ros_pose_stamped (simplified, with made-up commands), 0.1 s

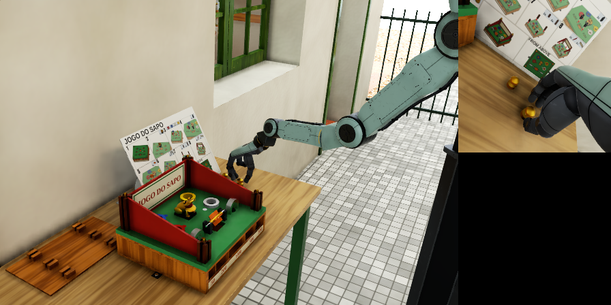R 421 -594 41, 0 1 -100, 68 -74 0, 33, tips 19 30 149, 31 82 150, 8 82 150, -14 49 80. Base. Camera 917 861 857, -27 -87 -42, -96 28 4
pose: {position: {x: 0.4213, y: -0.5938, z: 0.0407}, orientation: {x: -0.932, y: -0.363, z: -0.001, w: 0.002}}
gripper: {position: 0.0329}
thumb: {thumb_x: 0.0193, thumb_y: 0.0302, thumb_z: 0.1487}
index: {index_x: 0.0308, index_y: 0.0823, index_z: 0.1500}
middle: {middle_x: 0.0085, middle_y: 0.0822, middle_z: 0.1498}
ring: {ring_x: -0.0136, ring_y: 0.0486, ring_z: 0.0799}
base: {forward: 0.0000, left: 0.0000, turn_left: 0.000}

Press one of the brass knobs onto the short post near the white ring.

pose: {position: {x: 0.4212, y: -0.5938, z: 0.0278}, orientation: {x: -0.932, y: -0.362, z: -0.001, w: 0.000}}
gripper: {position: 0.0147}
thumb: {thumb_x: 0.0193, thumb_y: 0.0402, thumb_z: 0.1487}
index: {index_x: 0.0308, index_y: 0.0703, index_z: 0.1500}
middle: {middle_x: 0.0085, middle_y: 0.0702, middle_z: 0.1498}
ring: {ring_x: -0.0135, ring_y: 0.0486, ring_z: 0.0800}
base: {forward: 0.0002, left: 0.0000, turn_left: 0.000}
